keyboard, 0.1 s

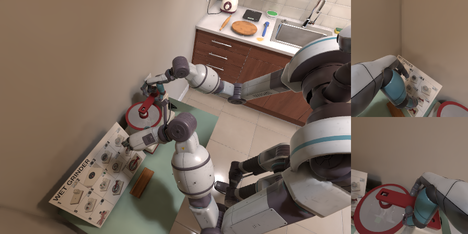R -102 775 686, -19 91 -37, -89 0 46, 20, tips 24 29 134, 27 85 136, 9 55 79. L -136 666 367, -36 82 45, 80 2 60, 45, tips 21 -13 153, 21 -103 155, 9 -54 93. Base. Camera 1030, 4 81 59, 100 -4 0

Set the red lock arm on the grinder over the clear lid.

R> f3 x15
